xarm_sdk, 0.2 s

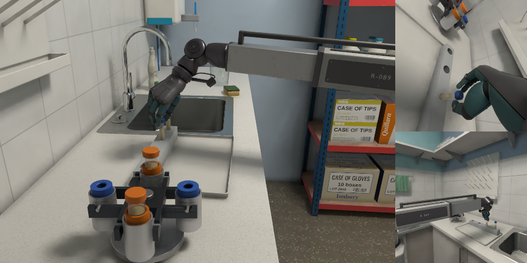R 823 -164 118, 29 -19 -94, 56 83 0, 29, tips 16 26 122, 24 70 123, 6 70 123, -9 32 78, -19 32 71. Base. Camera 691 819 465, 2 -93 -37, -100 -2 0
arm.set_servo_cartesian([822.6, -163.7, 117.6, 179.7, 20.7, 145.8])
arm.set_gripper_position(265)
arm.move_thumb(15.5, 25.9, 121.6)
arm.move_index(23.7, 69.9, 122.9)
arm.move_middle(6.2, 70.0, 123.0)
arm.move_ring(-9.2, 31.5, 78.4)
arm.move_little(-18.7, 31.9, 70.5)
base.move(0.0, 0.0, 0.0)

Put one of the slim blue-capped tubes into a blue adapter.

arm.set_servo_cartesian([822.9, -163.6, 117.2, 179.7, 20.7, 145.8])
arm.set_gripper_position(250)
arm.move_thumb(15.5, 27.5, 121.6)
arm.move_index(23.7, 68.4, 122.9)
arm.move_middle(6.2, 68.0, 123.0)
arm.move_ring(-9.4, 31.4, 78.2)
arm.move_little(-17.7, 32.0, 70.3)
base.move(0.1, 0.0, 0.0)
